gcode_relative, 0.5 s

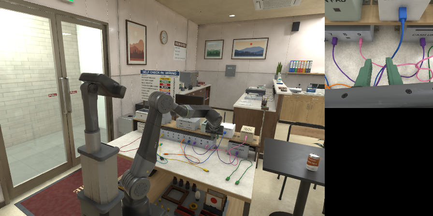R 624 -243 172, 62 8 -78, 12 -99 0, 26. Base. Camera -555 -516 656, 83 50 -24, 51 -86 2

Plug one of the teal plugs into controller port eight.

G91 G1 X-23.9 Y111.8 Z-27.5 A-0.3 B1.2 C3.2 S25.6
